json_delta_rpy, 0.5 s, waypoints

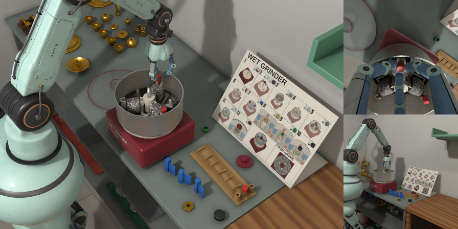R 468 26 240, 1 0 -100, -1 -100 0, 21, tips 0 -19 146, 12 11 145, -19 7 146. Base. Camera -258 -1009 1365, 41 55 -73, 80 -60 0

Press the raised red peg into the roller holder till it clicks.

{"arm": {"position": {"x": -0.2, "y": -0.4, "z": 13.5}, "rotation": {"roll": -0.1, "pitch": 0.7, "yaw": 0.0}, "grip": 0.16, "thumb": {"thumb_x": 0.0, "thumb_y": -0.1, "thumb_z": -0.1}, "index": {"index_x": 4.0, "index_y": -1.3, "index_z": 1.8}, "middle": {"middle_x": 2.3, "middle_y": 2.0, "middle_z": -0.1}}, "base": {"forward": -0.1, "left": -0.1, "turn_left": 0.0}}
